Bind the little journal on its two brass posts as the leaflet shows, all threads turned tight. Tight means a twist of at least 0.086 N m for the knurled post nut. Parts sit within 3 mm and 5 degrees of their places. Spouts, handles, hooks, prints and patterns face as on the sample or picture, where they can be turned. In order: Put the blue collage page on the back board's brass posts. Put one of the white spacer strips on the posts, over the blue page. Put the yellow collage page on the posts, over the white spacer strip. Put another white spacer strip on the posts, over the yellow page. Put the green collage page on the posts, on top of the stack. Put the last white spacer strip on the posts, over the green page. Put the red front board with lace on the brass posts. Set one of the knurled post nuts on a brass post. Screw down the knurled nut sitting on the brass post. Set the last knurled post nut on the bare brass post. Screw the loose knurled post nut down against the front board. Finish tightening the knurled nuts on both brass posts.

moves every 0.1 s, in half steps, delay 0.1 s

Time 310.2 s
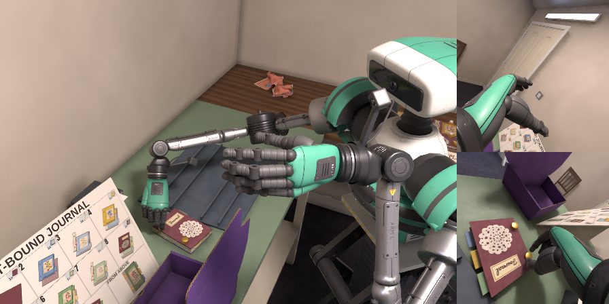C534 R464730494500600500505500400006t515532624i516562625m506544574r490540566l479539559e536673546 L511589391411511545546523586096t515512623i521394624m504394625r487393622l472396602e582669363

Rt500501500i500499500m499500500r500500501l501500500
Rt501504499i501495499m500500499r499500500
Rt501506498i501495498m500500498r500500499l500500499
Rt501507498i501494498m500500497r500500497l500500498
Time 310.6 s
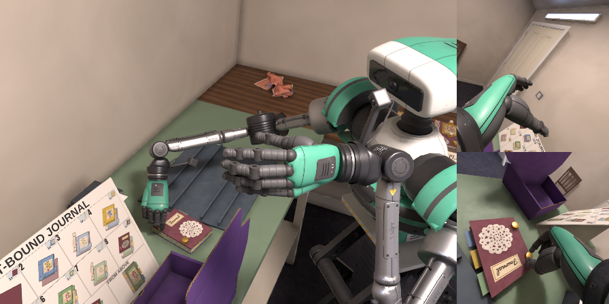C534 R464731494500600500505500400004t515533624i516560625m506544574r490540566l479539559e536673546 L511589391411511545546523586096t515512623i521394624m504394625r487393622l472396602e582669363

R501502502m500500497
R501504502t500505499i500496499m500500497r500500497l500500498
R500506500t501505499i501495499m500500497r500501498l500501498
R500506500t501506498i501494498r500501498l500501498
Rt501507498i501493498m500500498r500501498l500501498
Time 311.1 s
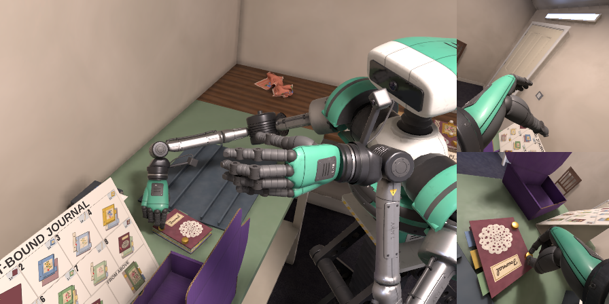C534 R464730494500600500505500400000t515537623i516556624m506544569r490541562l478540556e536673546 L511589391411511545546523586096t515512623i521394624m504394625r487393622l472396602e582669363

Rt501508497i501493497m500500498r500501498
Rt501509497i501492497m500500497r500501498l500500498
Rt501510497i502491497r500501498
R501508502t501511496i502489496m500500498r500501498l500501498
R501510502t501512496m500500498
Rt501513495i502487495r500500498
R501512502t501514494i502486494l501500499
hold
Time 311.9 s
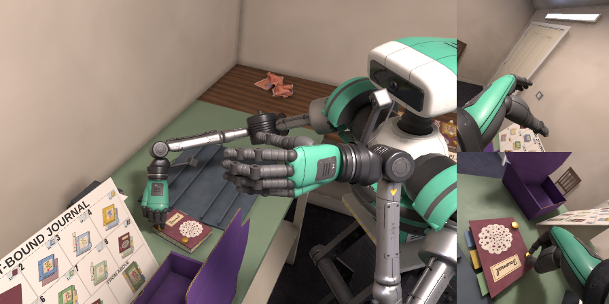C534 R464730494500600500505500400000t516538623i517556624m506544564r490542558l478542552e536673546 L511589391411511545546523586096t515512623i521394624m504394625r487393622l472396602e582669363

Rm500501499r499501499
hold
hold
R501514502500516500500
R501514502500532500500
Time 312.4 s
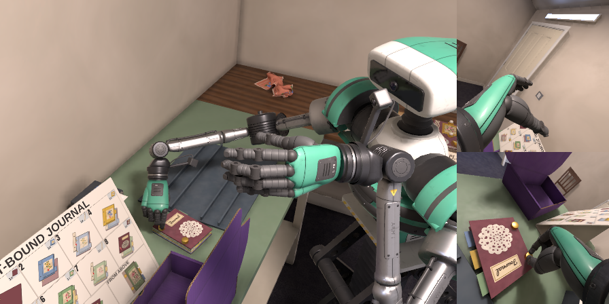C534 R464731494500600499505499400000t516538623i516555624m506545563r490543556l478541551e536673545 L512589391411511545546523586096t515512623i521394624m504394625r487393622l472396602e582669363

R501514502502540499500
R499514503502540499500
R499514503501540497500
R499514503499542498500
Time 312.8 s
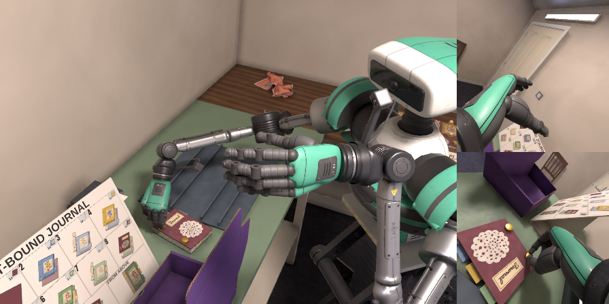C534 R464731494499600500480500402000t515537623i516555624m506545563r490543556l478541551e541675552 L512589391411511545546523586096t515512623i521394624m504394625r487393622l472396602e582669363

R501514502500542500500
R501514502502538499500e516498526
R501514502501524497500
hold
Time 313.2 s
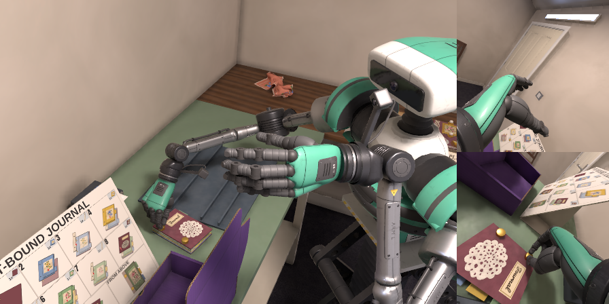C534 R463731493499600500454499411000t515537623i516555624m506545563r490543556l478541551e545675558 L512589391411511545546523586096t515512623i521394624m504394625r487393622l472396602e582669363

hold
hold
R501516502502516499500
R499516503502532499500
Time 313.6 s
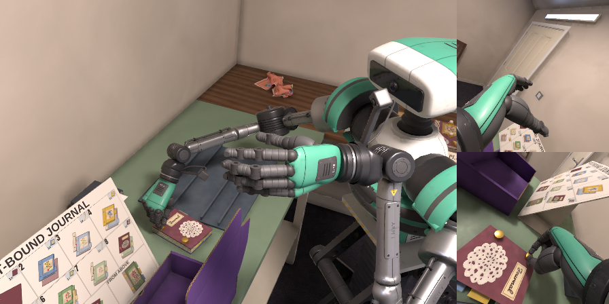C534 R463731493499600499450499413000t515537623i516555624m506545563r490543556l478541551e545675558 L512589391411511545546523586096t515512623i521394624m504394625r487393622l472396602e582669363

R499516503502540499500
R499516503501542497500
R501516502501542497500
R501516502499540498500
